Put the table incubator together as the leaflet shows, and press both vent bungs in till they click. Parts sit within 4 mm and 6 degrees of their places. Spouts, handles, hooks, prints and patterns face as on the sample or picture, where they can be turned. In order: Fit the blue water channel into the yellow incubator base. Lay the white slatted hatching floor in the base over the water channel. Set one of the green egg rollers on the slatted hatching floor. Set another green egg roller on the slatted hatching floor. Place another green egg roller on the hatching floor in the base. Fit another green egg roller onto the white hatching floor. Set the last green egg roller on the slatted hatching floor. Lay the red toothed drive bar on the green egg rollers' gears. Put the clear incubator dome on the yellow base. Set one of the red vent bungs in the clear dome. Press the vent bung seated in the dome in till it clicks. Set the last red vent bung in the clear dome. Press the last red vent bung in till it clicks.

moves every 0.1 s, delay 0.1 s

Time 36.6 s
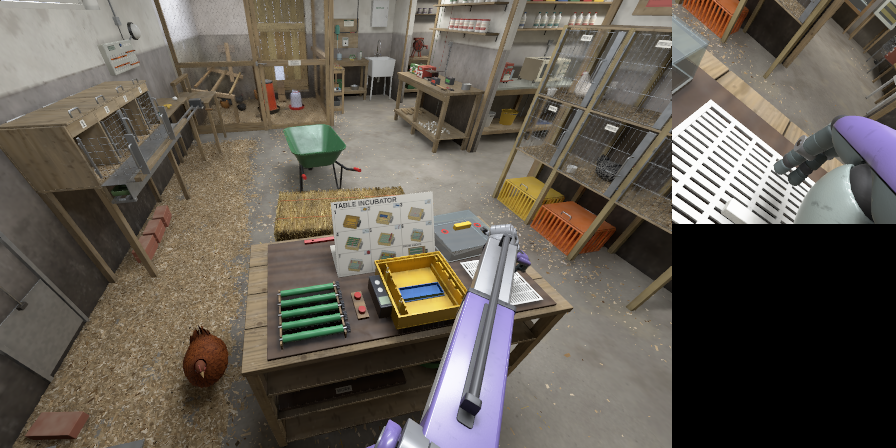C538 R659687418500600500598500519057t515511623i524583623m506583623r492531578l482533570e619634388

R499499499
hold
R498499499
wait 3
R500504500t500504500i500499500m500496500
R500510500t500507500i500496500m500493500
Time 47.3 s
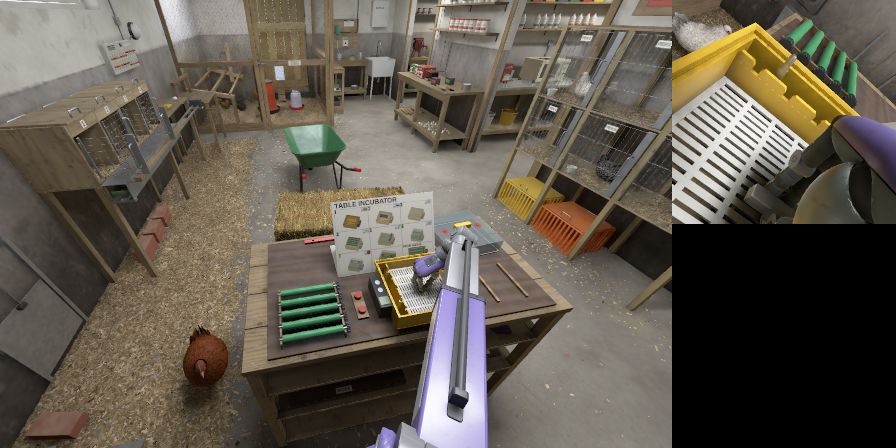C538 R579693404502600500402502482008t515534622i524557622m506557622r492528564l483530556e594639390

Rm500501500r499500500
Rt500500499i500501500m500501500r500500499
R500498499t500499500i500501501m500501500r501500500
R500492499t500496500i500505501m500505500l500500501
R499483499t500493500i500510501m500508500r500501505l500500505
R495472497500497500500t501492500i500511501m500510500r499501505l500499507
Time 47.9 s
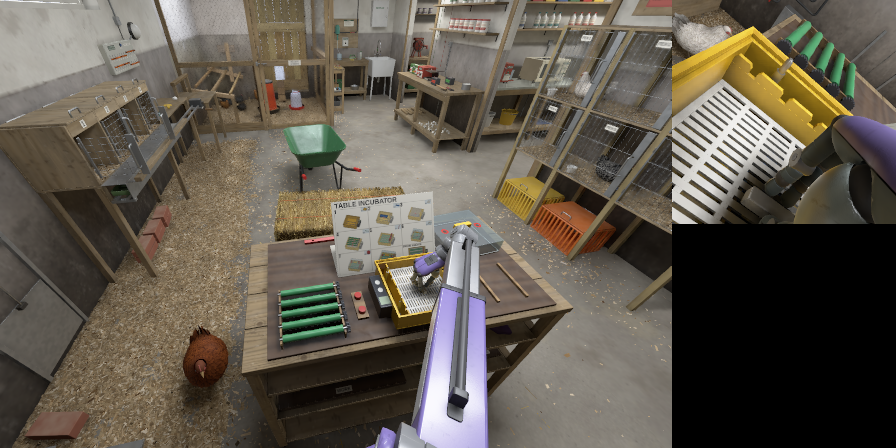C538 R578691404502600500402502482017t514530622i524561623m506562623r492528565l483530557e593638389

R488464494500494499500t501495500i500508500l500501507
R476466489500489498500t500498500i500503499r499502507l500501505
R467474485501485497500r500502507
R462483483501482497500l500500505
R461490482501482497500t500501500r500501503l500501506
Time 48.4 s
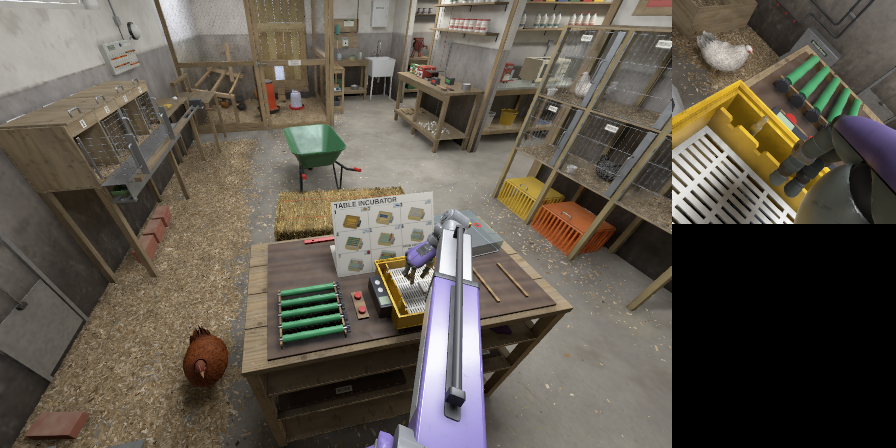C538 R567676399505600502407506465031t515524622i524570623m506570623r491531576l482531565e583624388

R460495482501481497500
R460498481502481498500l500501502
R461500482502482498500l500501501
R461501482502482498500
R461503482502482498500
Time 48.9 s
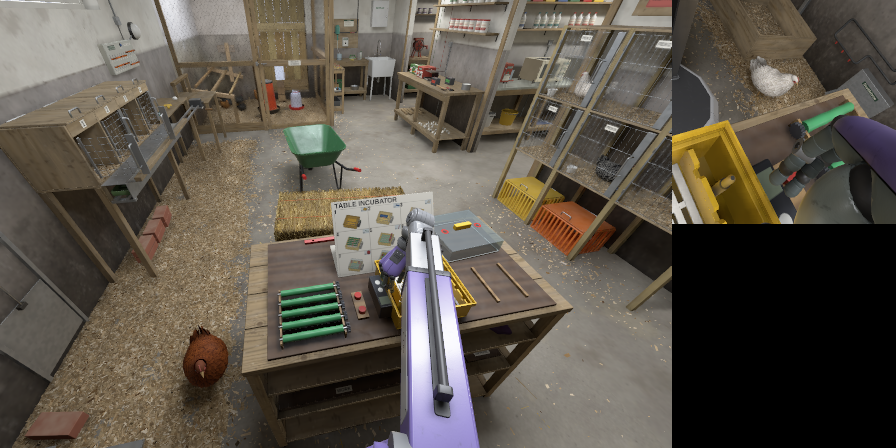C538 R546674390509599508424512436030t515525622i524570623m506570623r491532578l482532570e558621382

R461504481502481498500
R461505481502481498500
R462506482502482498500
R462507482503482499500
R462507482503481499500
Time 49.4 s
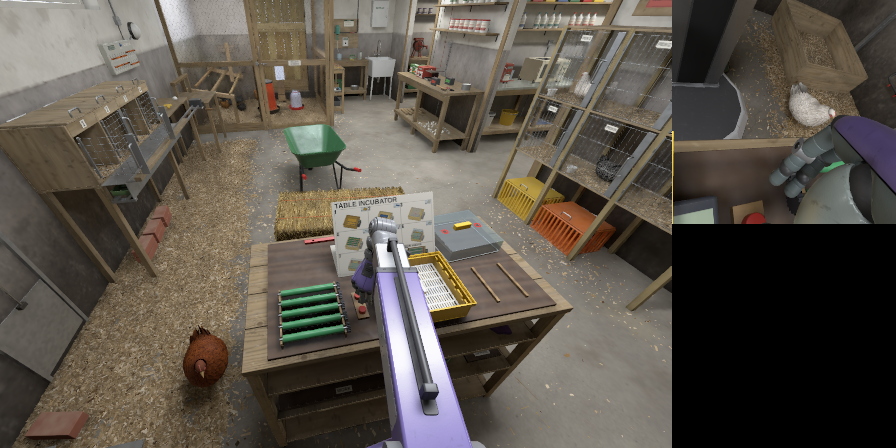C538 R528676382510598515448518416030t515525622i524570623m506570623r491532578l482532570e534622374

R462506482503481499500
R462506482503482500500
R462507482503482500500
R462508482503482500500
R462508482503481500500
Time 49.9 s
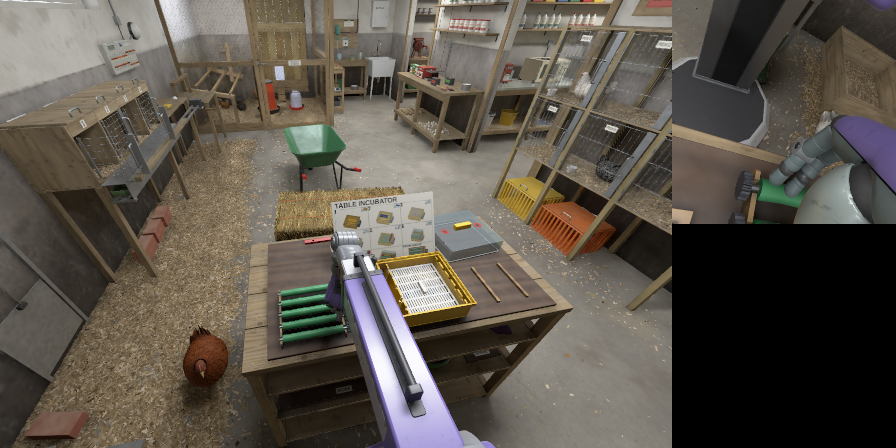C538 R507680373505597523480524405030t515525622i524570623m506570623r491532578l482532570e512624363

R462509482503481501500
R465509483503483501500
R468510484503485501500
R477509488502488501500
R486508493501492501500
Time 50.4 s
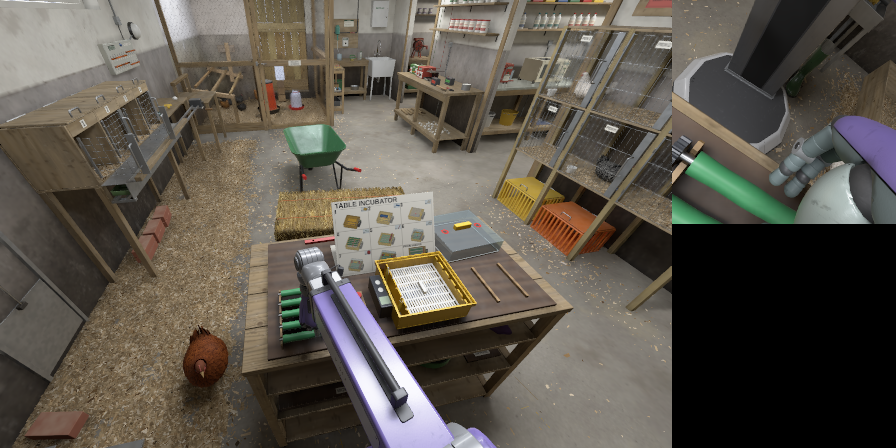C538 R487686364497595530511530405030t515525622i524570623m506570623r491532578l482532570e492628352

R494505497
hold
R501499500500500501500
hold
R501500500t500499500i500501500m500501500
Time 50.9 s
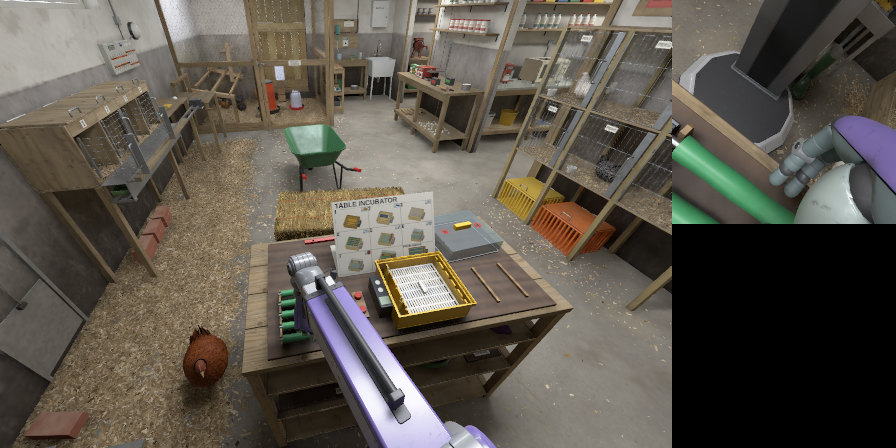C538 R483688362494595530518531407030t515525622i524570623m506570623r491532578l482532570e489629350

R502504499
R503510499
R502517499
R502521499
R501519500
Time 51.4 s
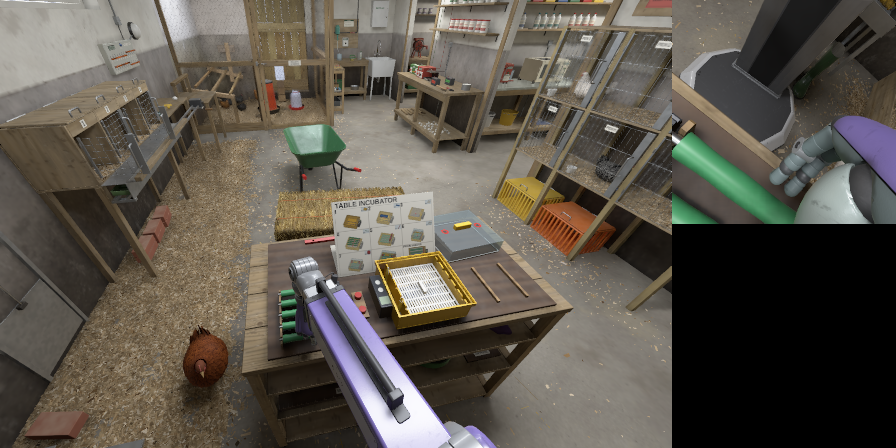C538 R483692362494595530518531407032t515524622i524571623m506571623r491532578l482532570e489633350

R501513500
hold
hold
hold
hold
R501500500
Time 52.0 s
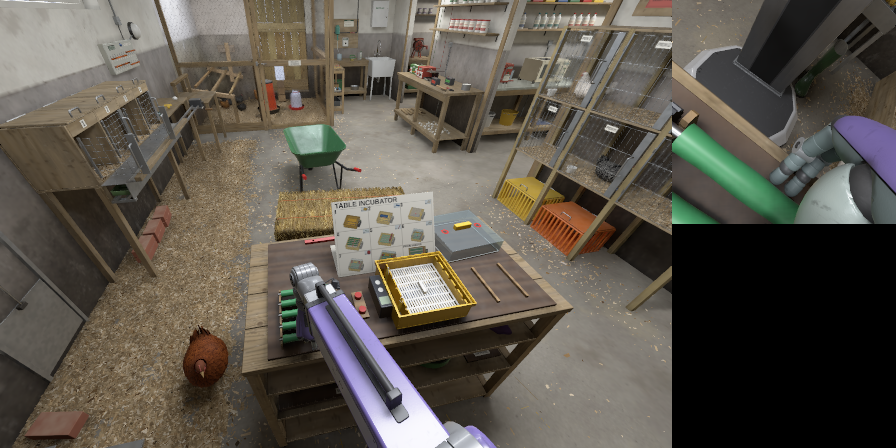C538 R483698362494595530518531407032t515524622i524571623m506571623r491532578l482532570e489638350

R502500500
hold
R502499500
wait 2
Rt500502500i499501500m500499500
Rt500506500i499498500m500495500
hold
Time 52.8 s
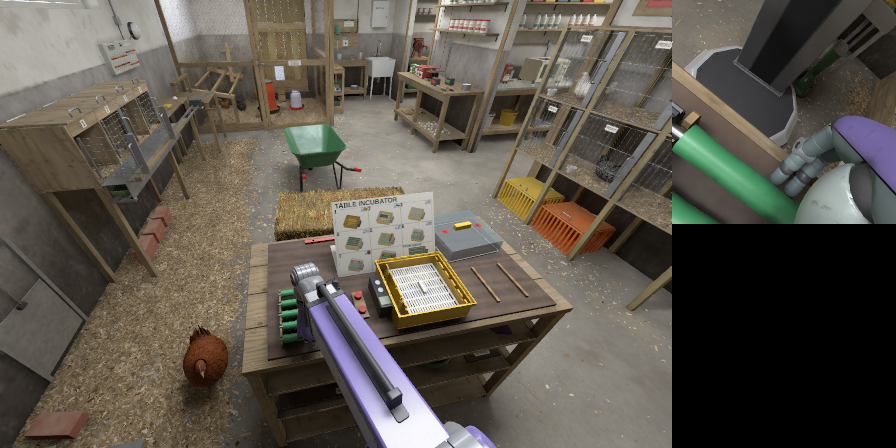C538 R484698362494595530518531407032t515524622i524571623m506571623r491532578l482532570e489638350

Rt500505500m500495500
Rt500504500i500498500m500495500
Rt500499500m499500500
Ri500498501m500501500
Ri500498500
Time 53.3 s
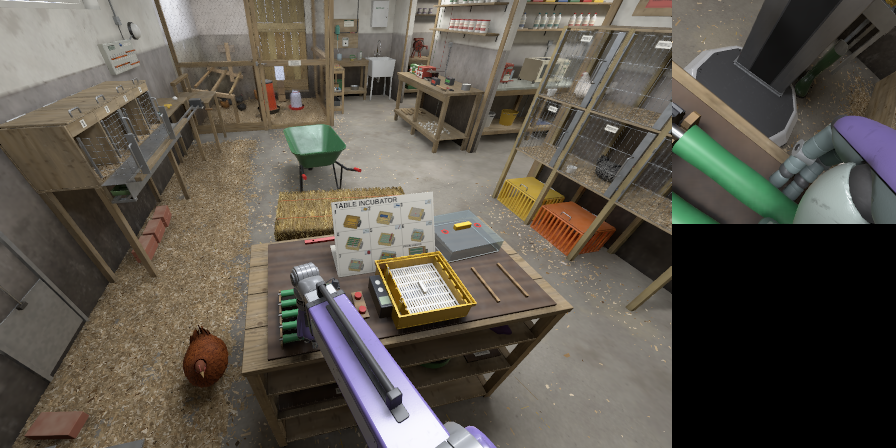C538 R484698362494595530518531407023t515529623i523568623m506566623r491532578l482532570e489638350

Ri500496500
Ri500493499
Rt500502500i500499500m500498500
Rt501510497i500496499m500495498r500499498l501500499
Rt502517494i499493498m500491497r500499496l501499496
Rt502520493i499490497m499490496l502499496
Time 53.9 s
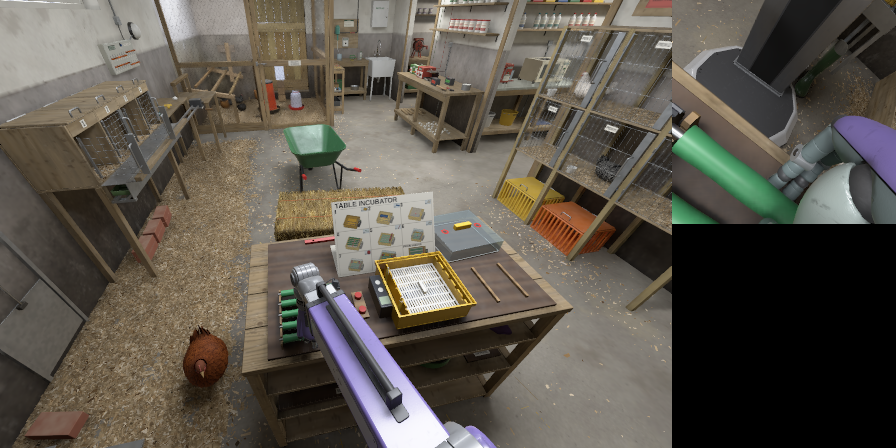C538 R484698362494595530518531407021t515529622i524566623m506566623r491532578l482532570e489638350

R501498500t502518493i498490497r500499496l502499496
R501492500i498489497m499490496r500499496l502500496
R501484500i499490498r500499496l501499496
R501472501r500499496l501499496
R502461502500502500500r500499496l500499497
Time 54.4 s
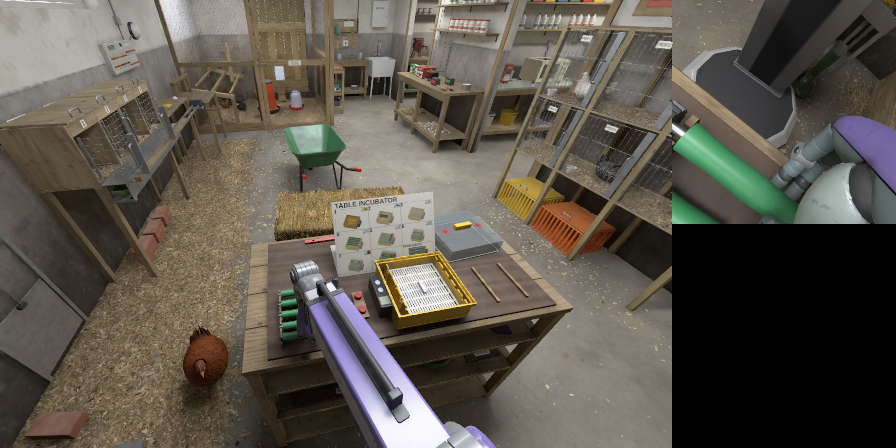C538 R484695362494595530518531407019t515531621i523565623m506565623r492530572l484531563e490635350

R504453504501505500500
R508451507502509500500r500499496l500501498
R512455509502513500500
R516462509502517500500r500500496l500501498
R518471510502519500500
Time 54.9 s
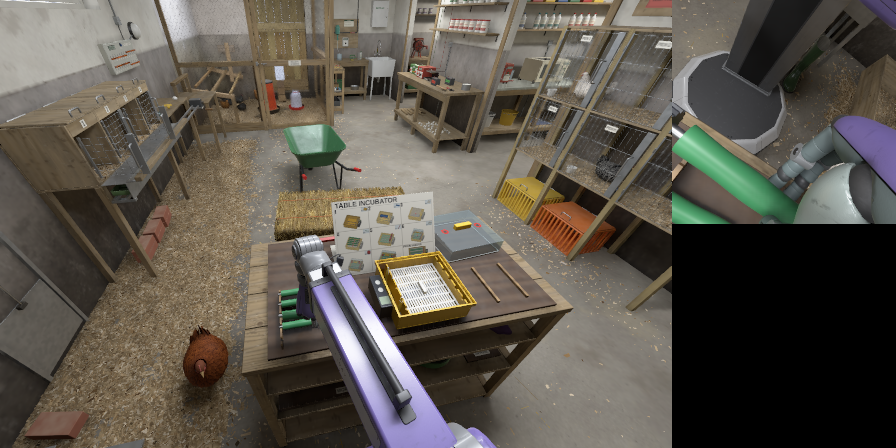C538 R487672365498595533506533406019t515531621i524565623m506565623r492528568l483530558e493617352

R519478510503519500500r500500497
R519483509503518500500
R520486507503518499500
R519489508502518499500
R519491510502519499500
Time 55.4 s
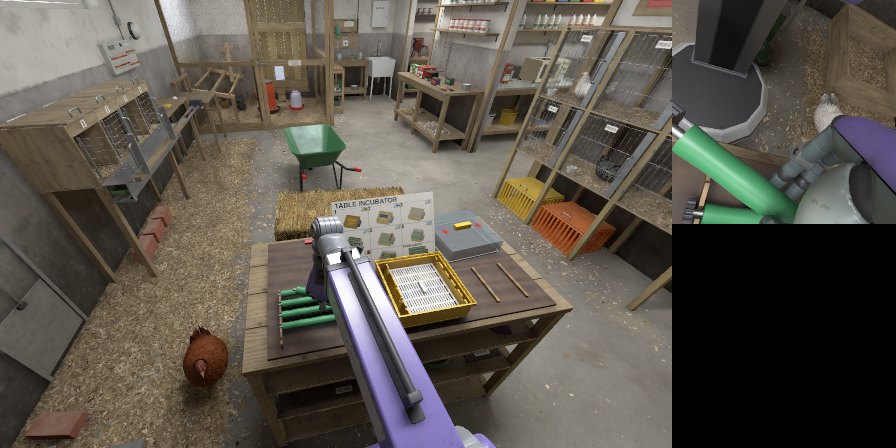C538 R495661369508593535478536409019t515531621i524565623m506565623r492528565l483531557e503607354

R520493511502519499500
R520495509503518499500
R520496506503518498500
R520497505503518498500
R520498505503518499500
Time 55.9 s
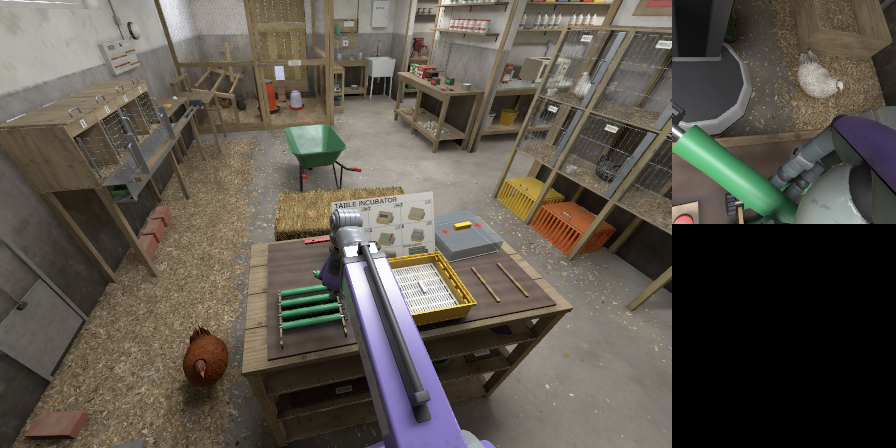C538 R507657374523591534447541426019t515531621i524565623m506565623r492528565l483531557e513604356

R521498504503518499500
R521499504504517498500
R520500506504517498500
R520501509505517499500
R519501511505517499500
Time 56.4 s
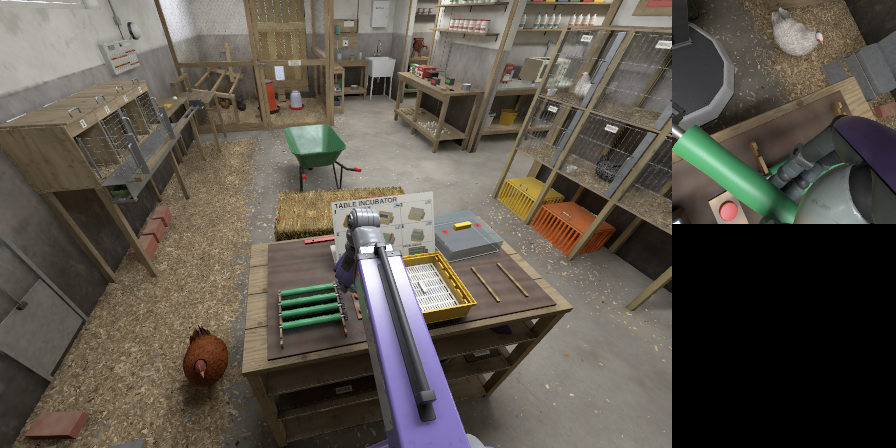C538 R518657377536589529427546449019t515531621i524565623m506565623r492528565l483531557e522604355

R520501513505517499500
R520501514505517499500
R521501513506517499500
R520501511506516499500
R521501511505516499500
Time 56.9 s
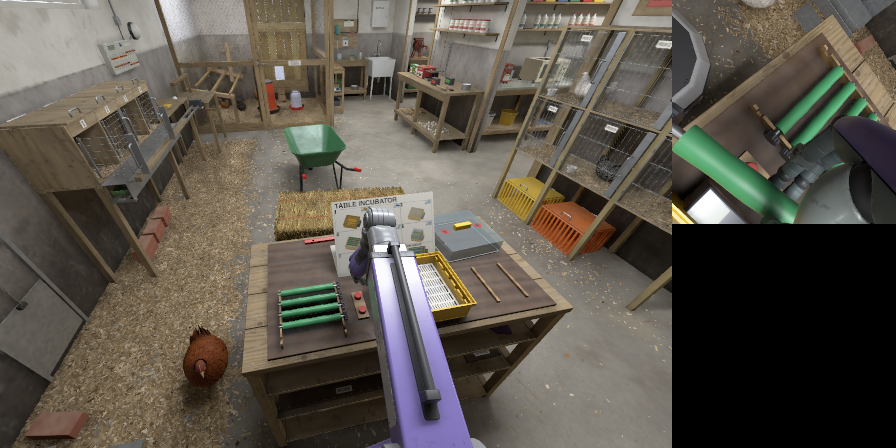C538 R529658384546586524416551479019t515531621i524565623m506565623r492528565l483531557e529605356

R521501512504517499500
R522501510503517499500t501518494i498489497r500500498
R522501507502517499500
R523500505502518500500
R522500503502518500500
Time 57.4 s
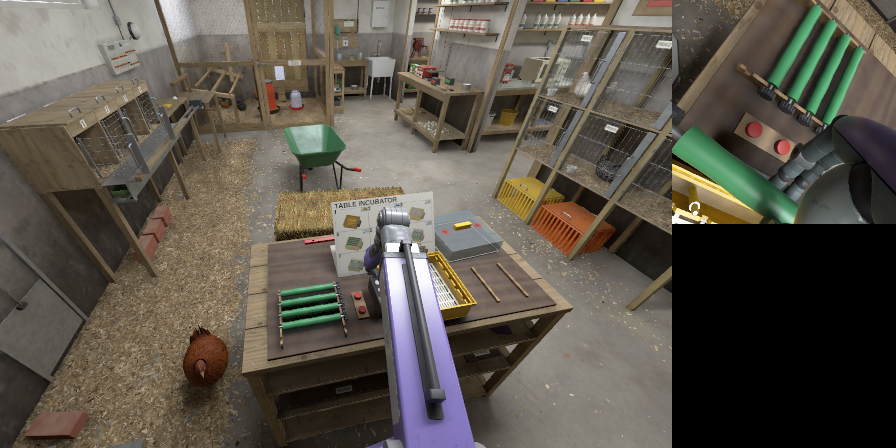C538 R541659389553584514415553508019t514531622i523564623m506565623r492528565l483531557e537605359

R522501500502517499500
R521501497501518499500
R521501496500519500500
R521502498499519500500
R521502498498518500500
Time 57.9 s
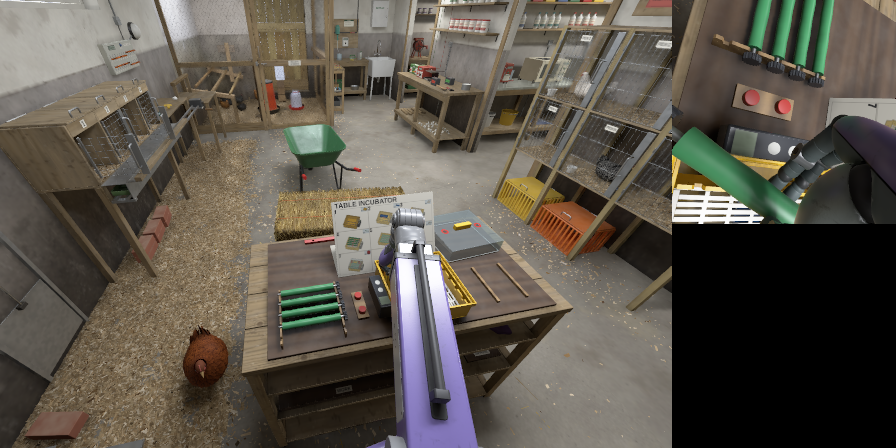C538 R552660388555583497423552537019t514530622i523564623m506565622r492528564l483531557e544606358

R520502496498518501500
R520502495498519501500
R519503494497519500500
R518504494496519500500
R517504494495519501500
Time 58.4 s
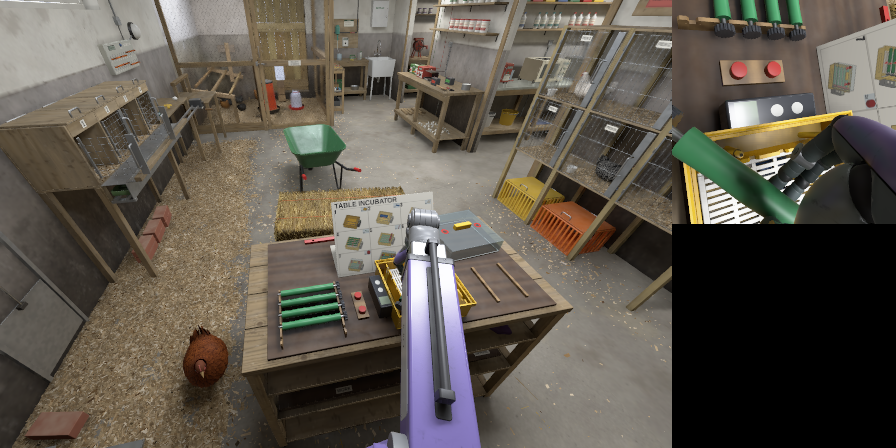C538 R563661386549583475440553559019t514530622i523564623m506565622r492528564l483531557e552607360

R518505494494519501500
R518506496494518501500
R519507498494519501500
R519508500493519501500
R519510501493518501500
